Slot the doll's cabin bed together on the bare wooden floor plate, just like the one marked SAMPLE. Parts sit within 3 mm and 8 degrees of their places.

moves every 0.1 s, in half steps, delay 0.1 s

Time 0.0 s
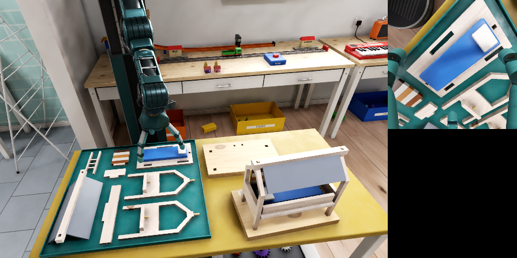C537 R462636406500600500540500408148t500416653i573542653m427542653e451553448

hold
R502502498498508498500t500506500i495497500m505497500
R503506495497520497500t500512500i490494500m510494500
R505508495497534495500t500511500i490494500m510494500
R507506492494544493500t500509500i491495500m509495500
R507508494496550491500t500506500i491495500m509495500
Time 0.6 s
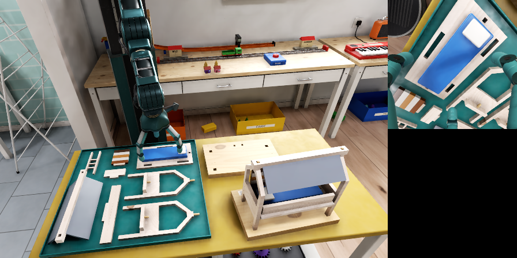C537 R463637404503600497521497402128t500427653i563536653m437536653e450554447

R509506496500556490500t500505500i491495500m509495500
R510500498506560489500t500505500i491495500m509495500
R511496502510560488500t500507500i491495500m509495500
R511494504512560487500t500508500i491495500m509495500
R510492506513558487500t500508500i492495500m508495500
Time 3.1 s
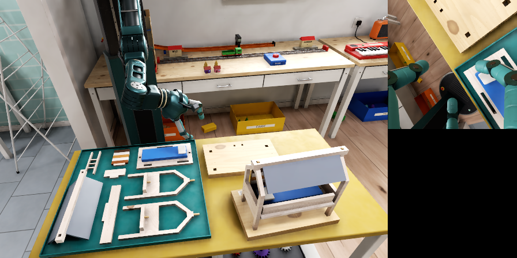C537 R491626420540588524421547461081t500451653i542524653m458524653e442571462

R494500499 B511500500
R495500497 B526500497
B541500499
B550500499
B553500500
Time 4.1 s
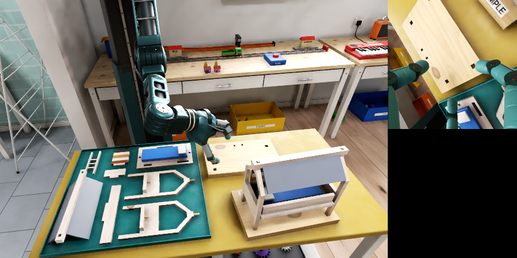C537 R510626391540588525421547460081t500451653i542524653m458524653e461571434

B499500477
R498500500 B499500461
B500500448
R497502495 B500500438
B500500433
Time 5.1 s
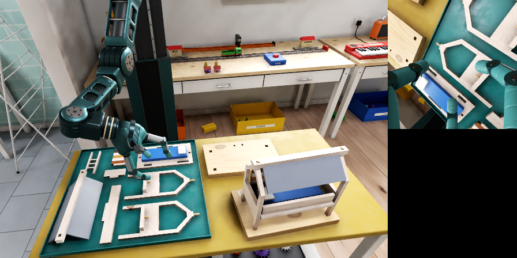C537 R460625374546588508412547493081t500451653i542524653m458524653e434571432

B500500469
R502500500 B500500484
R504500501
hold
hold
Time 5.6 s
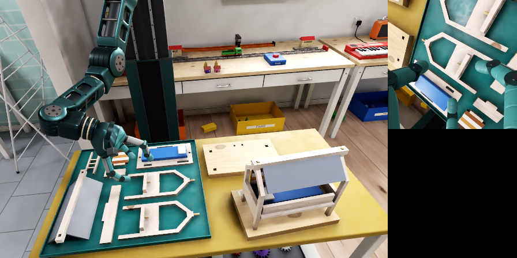C537 R450626373547588504412547500081t500451653i542524653m458524653e426571433

hold
hold
R498500500500502500500
R493500504500512500500
R486500509500524498500
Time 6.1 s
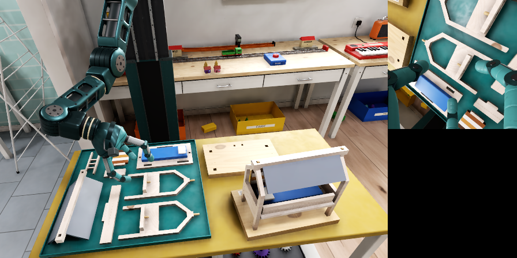C537 R450626373547588503412547502081t500451653i542524653m458524653e427571433

R478500513498534498500
R473502516498544498500
R469502519497552497500
R466502522497558497500
R466502522497560497500
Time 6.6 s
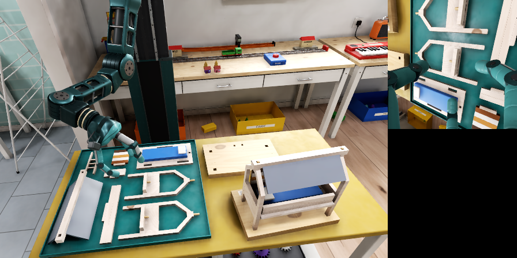C537 R443626377546587483420549535081t500451653i542524653m458524653e428582451

R466502520495560497500
R466502520496560499500
R467504520496560499500
R467504520496558499500
R467502520496558501500
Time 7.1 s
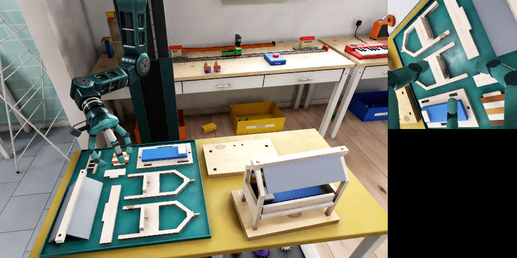C537 R433627382530585457453552571081t500451653i542524653m458524653e437590475

R471502517496554501500
R474504514496548501500
R478510511498538500500
R485518507498528500500
R491530504498516502500
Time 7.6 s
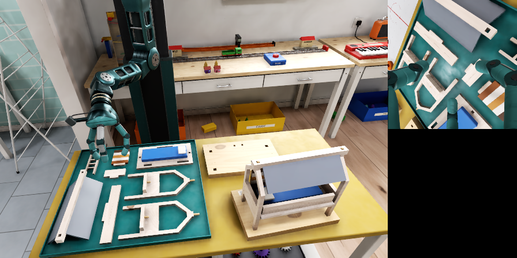C537 R425628386509584446488554583081t500451653i542524653m458524653e445591491

R498536500
R500524500500502500500
hold
hold
hold
R500518500
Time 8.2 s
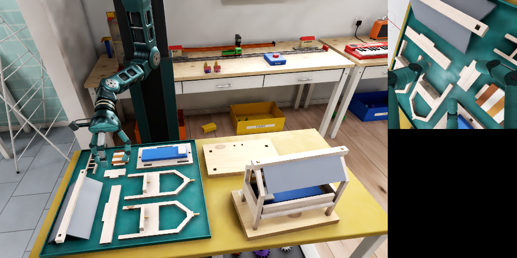C537 R425634386505584446492555583081t500451653i542524653m458524653e445591493

R500536502
R500538502500498500500
R500534500
R500528500
R500524500
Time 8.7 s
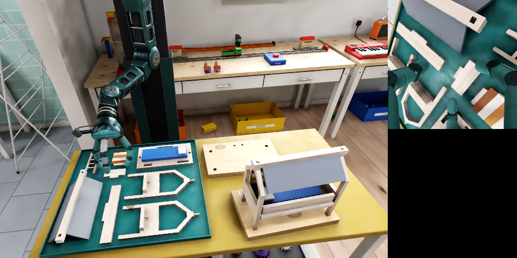C537 R425641386506584446491555583081t500451653i542524653m458524653e445591492

R500514500
hold
hold
Rt500510500i493496500m507496500
Rt500507501
Rt500507501i493496500m507496500
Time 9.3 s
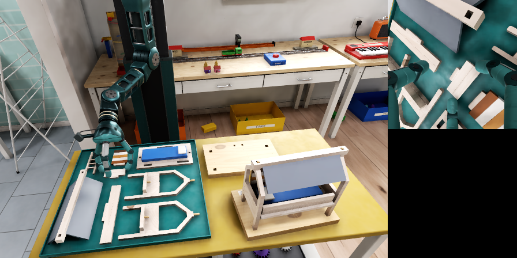C537 R425645386506584446491555583078t500453653i541524653m459524653e445591491

Rt500507501i494496500m506496500
Rt500508500i493496499m507496499
Rt500509500
Rt500509500
Rt500509499
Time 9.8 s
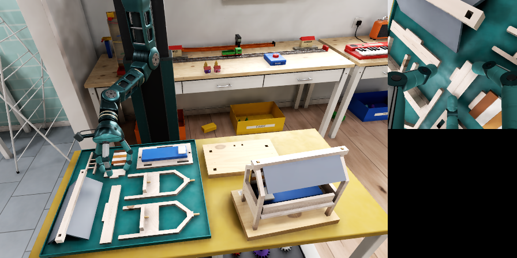C537 R425644386506584446491555583063t500466654i537521653m463521653e445591491

Rt500508499
hold
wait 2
R500502500
hold
hold
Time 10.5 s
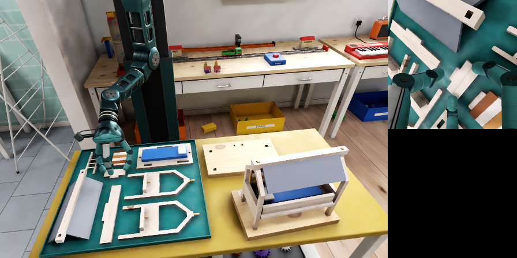C537 R425645386506584446491555583056t500477653i537521653m463521653e445591491

Rt500506501
Rt500513495
Rt500515493
Rt500514493
Rt500513492
Rt500513491
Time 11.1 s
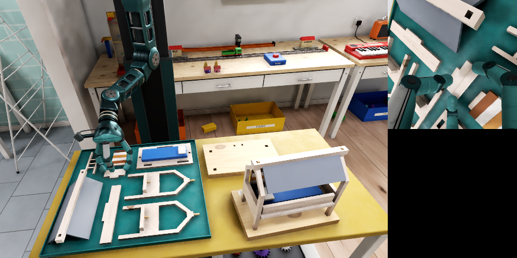C537 R425645386506584446491555583045t500494646i537521653m463521653e445591491

Rt500512491
Rt500510493
hold
hold
hold
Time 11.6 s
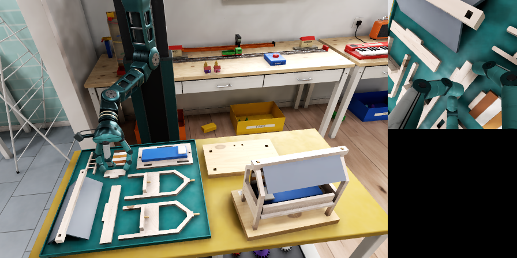C537 R425645386506584446491555583047t500510635i537521653m463521653e445591491

hold
Rt500507494
Rt500509493
Rt500509492
Rt500508493
hold
Rt500503496
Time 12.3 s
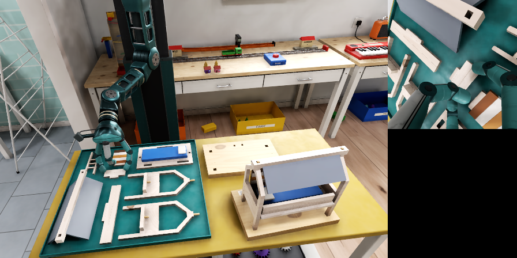C537 R425645386506584446491555583054t500521626i537521653m463521653e445591491

hold
hold
hold
hold
R500478500
R502452500502498500500
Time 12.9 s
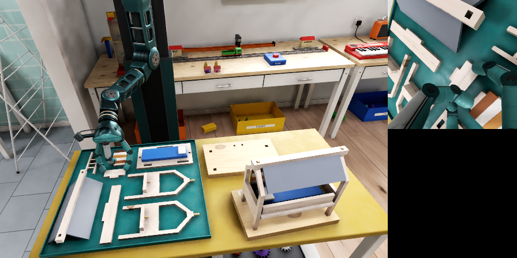C537 R425644386506584446491555583056t500523622i537521653m463521653e445591491

R504440499506488501500
R507446503511476502500
R510468506516460507500
R512488508521446510500
R513498505523442511500
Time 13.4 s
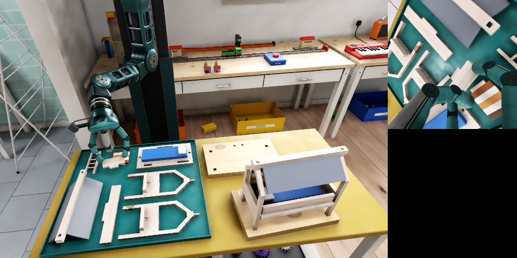C537 R427632387514589457469546584056t500524622i537521653m463521653e443591488

R515500505521440512500
R518500506520440514500
R520500508518440516500
R520502508516440519500
R520502506515440521500
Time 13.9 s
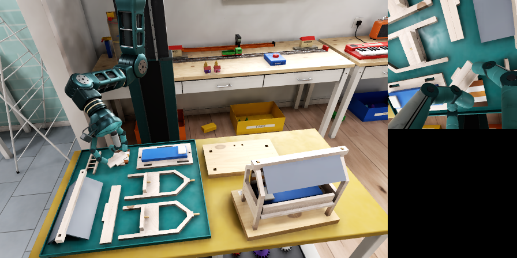C537 R432632390517597484423524559056t500524622i537521653m463521653e435589471

R519502504511442524500
R521502502506442525500
R524502497502444526500
R523502493496444528500
R525502490490444529500
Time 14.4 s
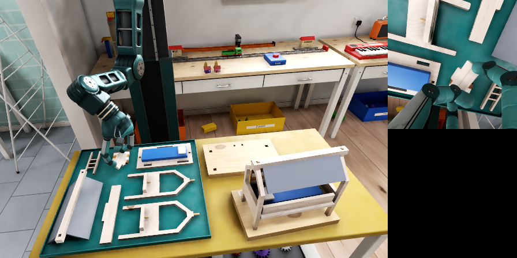C537 R437633390498600495400498509056t500523622i537521653m463521653e435586459

R524502489486446528500
R522500487483448526500
R522500489481448527500
R521500495479446527500
R519500504481446527500
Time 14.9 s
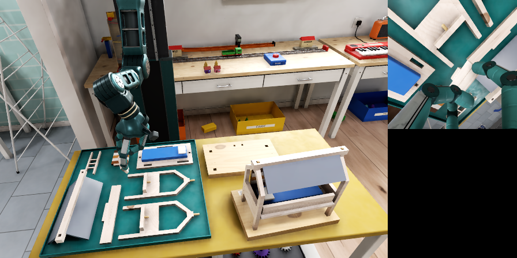C537 R442633386479594474413470462056t500524622i537521653m463521653e441587459

R519500510481446525500
R518500516483444524500
R515502523485442524500
R513504530488442521500
R513508538490440521500
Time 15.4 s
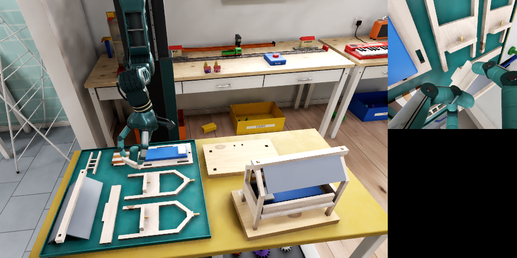C537 R447633390480582447453444431056t500524622i537521653m463521653e444590471

R511510543492440518500
R510510543495444513500
R507512539494450510500
R506520527493460506500
R505526513492472502500
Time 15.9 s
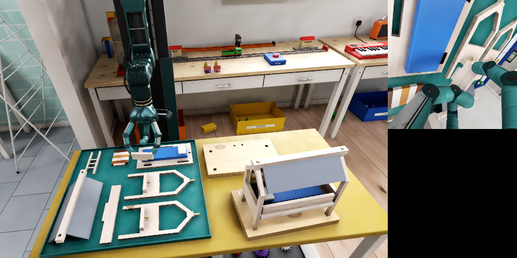C537 R450636401500577436500436423056t500523622i537521653m463521653e442591487

R503534505494486501500
R502536502498496500500
R502524500
R500508500
hold
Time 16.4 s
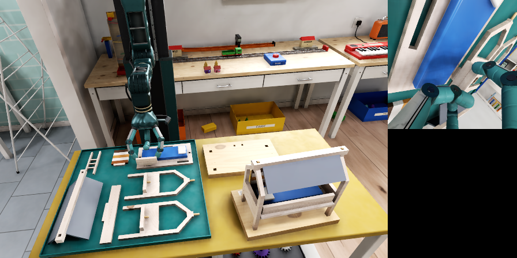C537 R451644402506575434508433426056t500524622i537521653m463521653e442591492

hold
R499502504
R497504507
hold
hold
hold
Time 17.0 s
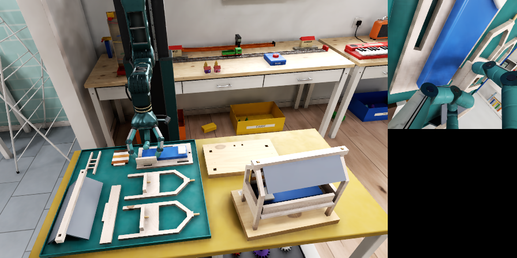C537 R451644403506575434508433426056t500524622i537521653m463521653e442591493

hold
hold
R500504502
R501510504
R501512504
R499510504
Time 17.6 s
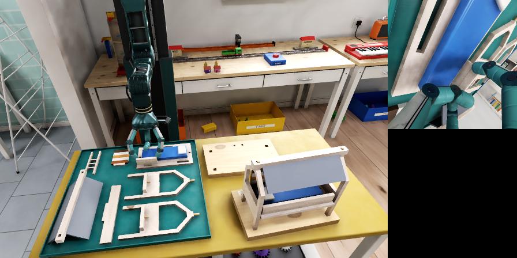C537 R451645403506575434508433426056t500524622i537521653m463521653e441591494

R499510504
hold
hold
Rt500501498i503502500m497502500
Rt500501497i507504500m493504500
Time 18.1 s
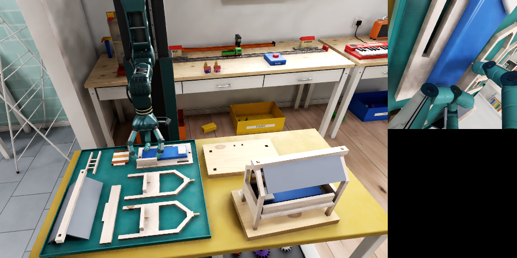C537 R451647404506575434508433426056t500524622i537521653m463521653e441591495

Ri508505500m492505500
Rt500501497
Ri502501499m498501499
Rt500500499i499500499m501500499
hold
Rt500499500
Rt500499499
hold
Rt500500498
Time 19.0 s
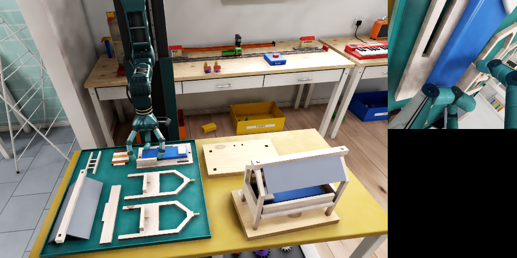C537 R451647404506575434508433426066t500524616i543525653m457525653e441591494

Rt500501498
R500496500t500501497
R500478500t500501497
R500456500t500501497
R500442500t500501497
R500438498
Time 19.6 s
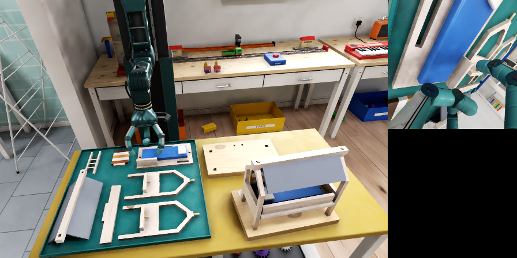C537 R451640404506575434508433426067t500526612i543525653m457525653e441591494

R500442498t500500499
R500450500t500500501
R500472500t500500502
R502492500t500500502
Rt500500503
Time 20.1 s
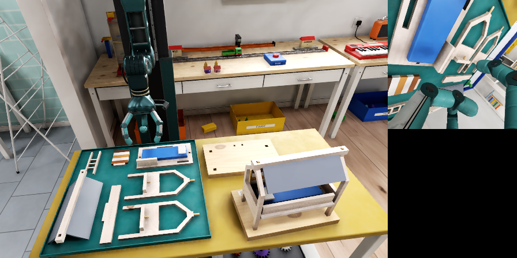C537 R451628404506575434508433426067t500526612i543525653m457525653e442591492

R500500500t500500503
Rt500500503
Rt500490516i504503501m496503501
Rt500462535i514508502m486508502
Rt500421539i523514501m477514501
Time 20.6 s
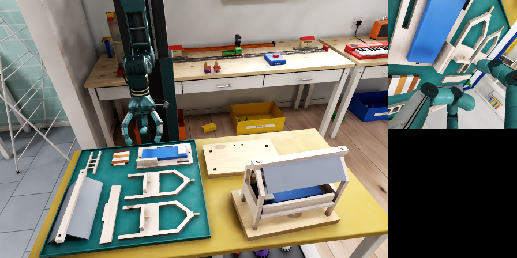C537 R451628404506575434508433426067t500521624i545526653m455526653e442591492

Rt500411524i525514499m475514499
hold
Rt500460494
hold
hold
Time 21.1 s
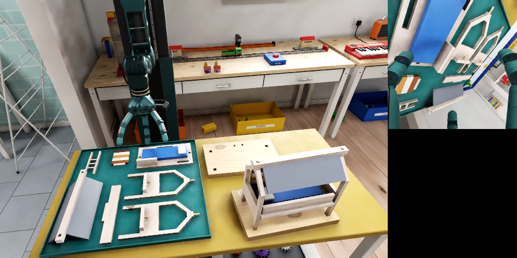C537 R451628404506575434508433426147t500421655i572542653m428542653e442591492

hold
hold
R494498483499512496500t500507500i498499500m502499500
R486496466500526490500t500513500i493496499m507496499
R479494453501536485500t500512500i491495500m509495500
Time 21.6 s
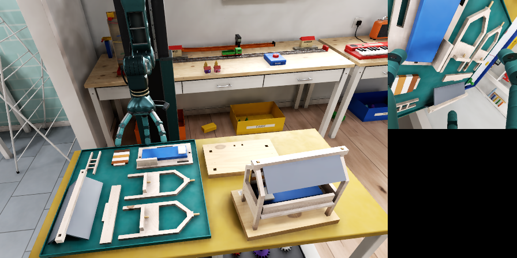C537 R450628401503574433501433426147t500419653i571541653m429541653e442591491

R474494448502542483500t500509499i491495499m509495499
R469494445504550481500t500506500i490494500m510494500
R466494446506556480500t500505500i490494500m510494500
R462492451508556480500t500505500i490494500m510494500
R459494456510556479500t500505500i490494500m510494500
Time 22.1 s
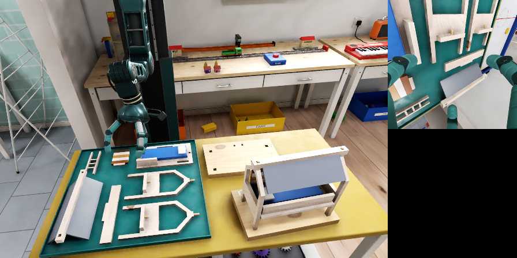C537 R441627387486578438457439433113t500433653i556532653m444532653e442591476

R460494458511556477500t500506500i490494500m510494500
R460494460511554477500t500507500i490494500m510494500
R461494464514554479500t500508500i490494499m510494499
R462494469514552480500t500509500i490494495m510494495
R466494475512546481500t500509500i490494490m510494490
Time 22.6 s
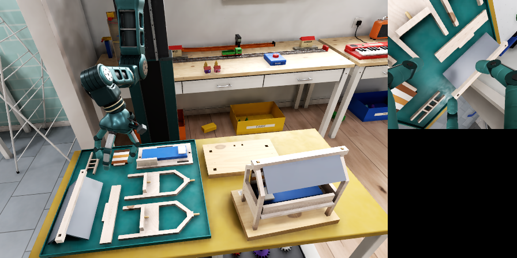C537 R430625377476588459417459461083t500444652i541524652m459523652e439587458

R471494482511540483500t500509500i489494486m511494486
R477496487511534485500t500511495i496498493m504498493
R483496489510526488500t500512491i496498494m504498494
R490498494505514493500t500511488i499499497m501499497
Rt500509492i498499498m502499498
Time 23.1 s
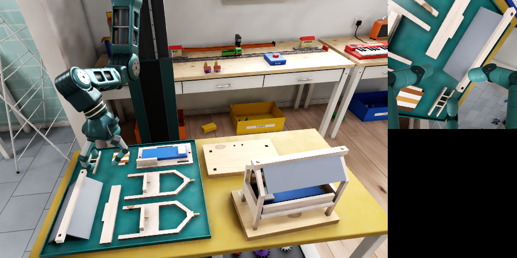C537 R423624373478594475404475487054t500461646i529517639m471517639e434582448

Rt500505500i495497497m505497497
Rt500499500i500500499m500500499
Rt500501496i500500499
R500510500t500500496i502501501e500510500
R500526500t500501497i501501500e500528500
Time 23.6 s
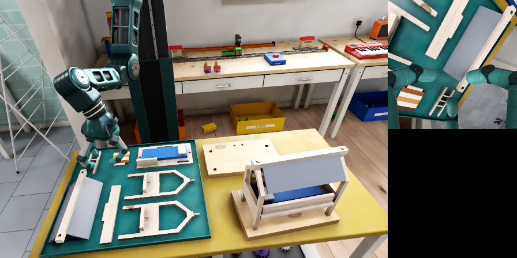C537 R423624373478594475404475488047t500467639i527516636m473516636e433582447

R500542500e500540502
R500548500t500501498e500542502
R500548500e500542502
R500544500e500542502
R500534500e500540498
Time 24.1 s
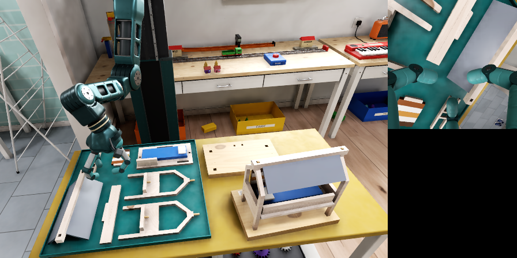C537 R423637373478594475404475488048t500468636i528516636m472516636e434591448

R500518500e500530498
hold
hold
R500500500
hold
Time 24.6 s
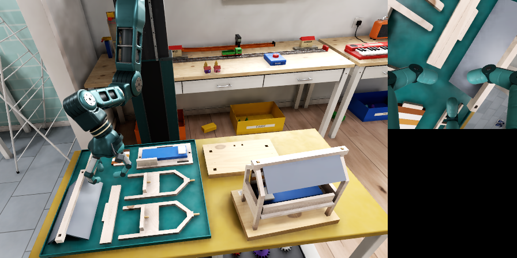C537 R423640373478594475404475488047t500468636i528516636m472516636e433597447

hold
R505496493507502494500
R510490481517504486500
R514486472524506478500
R516486470525506476500
R513490477522504479500
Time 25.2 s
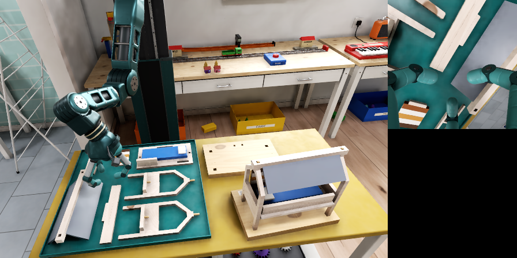C537 R426638370487598486402485488048t500468636i528516636m472516636e431592439

R511500483517504484500
R508516490510502490500
R503532497
R500528500
R500512500
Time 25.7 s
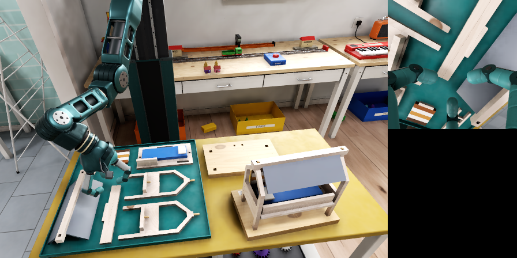C537 R428641366500600500401500490048t500468636i528516636m472516636e427583428

hold
hold
R500520502
R500538502
R500542502
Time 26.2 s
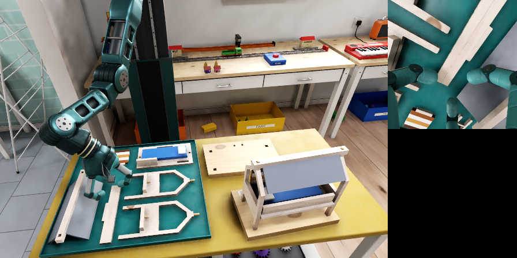C537 R428645366500600500401500490048t500468636i528516636m472516636e427583428

R500536500
R500528500
R500522500
R500512500500500500500
hold
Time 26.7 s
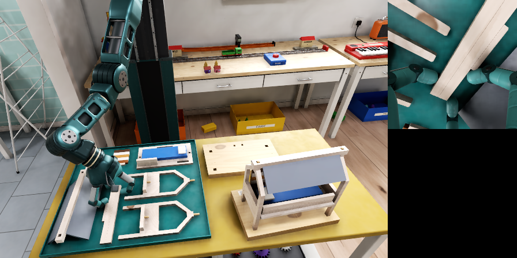C537 R428653367500600500401500490047t500468636i528516636m472516636e427582427

R500502500
Ri500500501
Rt500502501i498499501m502499501
Rt500508501i493496501m507496501
Rt500505500i495497500m505497500
Rt500502499i496498499m504498499
Rt500503497i495497496m505497496
hold
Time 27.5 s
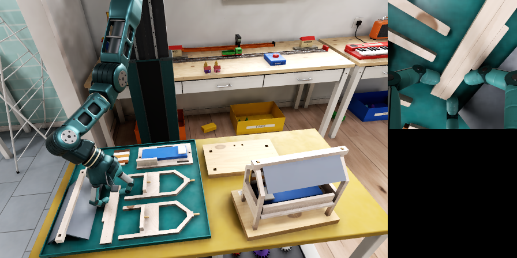C537 R428653366500600500401500490039t500472637i524514637m476514637e427582427

Rt500506498i495497497m505497497
Rt500505499i496497499m504498499
hold
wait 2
R502480500
R500458500500502500500
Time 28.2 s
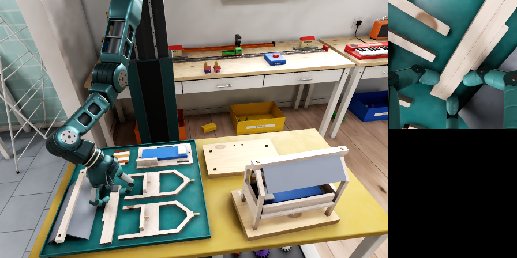C537 R428653366500600500401500490036t500471636i522513636m478513635e427582427

R491446506500508500500
R477444517500516498500i498497498m502497498
R458444534500532498500t500506497i498497498m502497498
R441448546500546498500i499497498m502497498
R432450554499552496500i499497498m502497499
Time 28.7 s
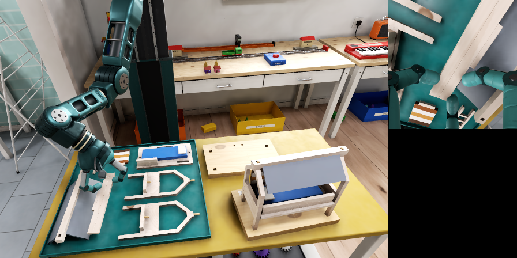C537 R424640370501600499400501503036t500471637i521512636m478513635e426587434

R429452557497554497500i499497498m502497499
R430454554497554497500i499497498m501496499
R434456552497552497500i499497499m501496499
R441460546500548498500i499497499m501496499
R452466541500540500500i499497499m501496499
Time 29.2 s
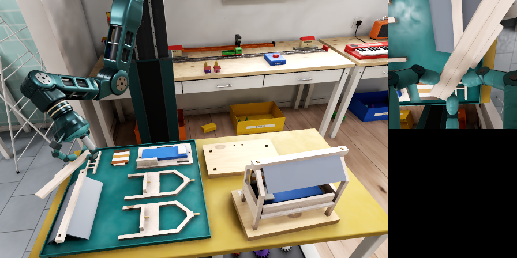C537 R405626385503600495414505551036t500471636i521512635m478513635e420595449

R458472534500532500500i499496499m501496499
R467478528500526500500i499496499m501496499
R481488516500514500500i500496499m501496499
R495496505500504500500i500496499m501496499
R500500500i500496499m501496499
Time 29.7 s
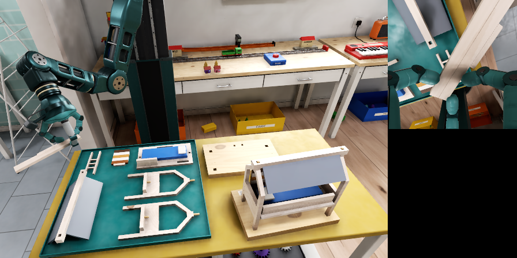C537 R395620394503600494432506573036t500471636i521512636m478513636e417597454

Ri500496499m501496499
Ri500496499m501496499
Ri500496499m501496499 B500500503
Ri500496499m501496499 B500500509
Ri500496499m501496499 B500500517
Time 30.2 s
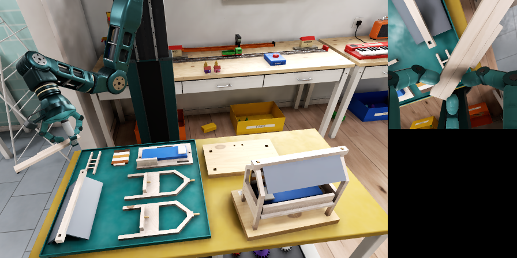C537 R395620394503600494432506573036t500471636i521512636m478513636e417597454

Ri500496499m501496499 B500500524
Ri500496499m501496499 B500500531
R502500500i500496499m501496499 B500500537
Ri500496499m501496499 B500500542
Ri500496499m501496499 B500500548
